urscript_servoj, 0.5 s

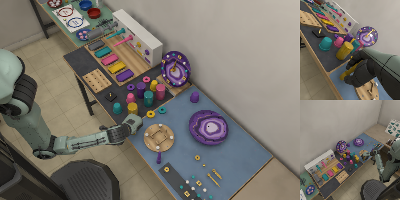R joints 36 -11 123 36 -86 -53, 446 -92 62, 11 4 -99, 91 39 12, 22, tips 20 36 149, 31 76 150, 8 78 150, -13 48 80. Torso joints 675. Base. Camera 132 -614 1210, 36 44 -82, 78 -62 1
servoj([0.6200, -0.1908, 2.1471, 0.6334, -1.5089, -0.9207])
rq_move(206)
set_thumb([0.020, 0.036, 0.149])
set_index([0.031, 0.076, 0.150])
set_middle([0.008, 0.078, 0.150])
set_ring([-0.013, 0.048, 0.080])
set_torso([0.675])
set_base([0.000, 0.000, 0.0000])

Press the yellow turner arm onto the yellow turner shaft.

rq_move(255)
set_thumb([0.020, 0.046, 0.149])
set_index([0.031, 0.065, 0.150])
set_middle([0.008, 0.066, 0.150])
set_ring([-0.013, 0.048, 0.079])
